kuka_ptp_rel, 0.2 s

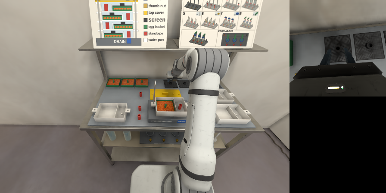R joints 5 33 89 6 28 -10, 753 -54 60, 50 0 -87, 0 -100 0, 42. Torso joints 386. Base. Head 1 43. Camera 7 152 572, 73 2 -68, 2 -100 0

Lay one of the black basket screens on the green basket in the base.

PTP_REL {A1 0.08, A2 2.22, A3 -1.79, A4 0.68, A5 -0.34, A6 -1.11}
